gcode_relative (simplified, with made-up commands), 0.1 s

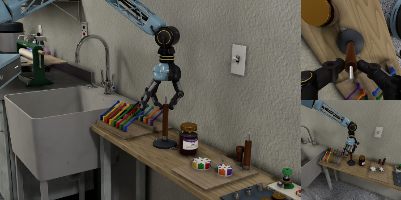R 761 165 176, 0 -1 -100, -100 -1 0, 20, tips 0 -23 176, 30 98 175, 0 20 178, -30 98 175. Camera 579 -1423 612, 7 96 -25, 100 -7 1

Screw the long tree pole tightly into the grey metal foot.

G91 G1 X-0.2 Y-0.2 Z0.5 A0.0 B-0.1 C-0.4 S20.4
